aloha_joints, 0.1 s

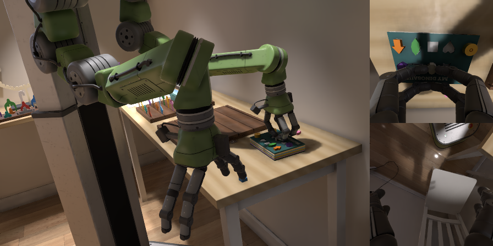R joints 27 -31 87 49 131 133 31, 415 -368 120, 0 0 -100, 29 96 0, 126, tips 19 -94 133, 18 94 134, -18 95 134, -18 -94 134. L joints -8 -18 65 45 29 -106 -11, 498 159 12, 8 6 -99, -62 79 0, 11, tips 18 14 131, 18 -13 131, -18 -6 131, -18 5 130. Torso joints 732. Base. Camera 593 -839 454, -36 87 -34, 93 33 -16
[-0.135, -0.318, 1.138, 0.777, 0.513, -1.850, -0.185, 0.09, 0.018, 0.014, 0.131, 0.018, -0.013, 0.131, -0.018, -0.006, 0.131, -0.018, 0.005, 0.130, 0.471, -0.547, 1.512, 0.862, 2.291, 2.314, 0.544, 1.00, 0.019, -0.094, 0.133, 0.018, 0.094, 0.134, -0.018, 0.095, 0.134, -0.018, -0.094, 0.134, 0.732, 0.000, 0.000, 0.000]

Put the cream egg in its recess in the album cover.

[-0.136, -0.321, 1.141, 0.779, 0.513, -1.851, -0.183, 0.10, 0.018, 0.016, 0.131, 0.018, -0.014, 0.131, -0.018, -0.007, 0.130, -0.018, 0.006, 0.130, 0.471, -0.548, 1.513, 0.862, 2.291, 2.315, 0.543, 1.00, 0.019, -0.094, 0.133, 0.018, 0.094, 0.134, -0.018, 0.094, 0.134, -0.018, -0.094, 0.133, 0.732, 0.000, 0.000, 0.000]
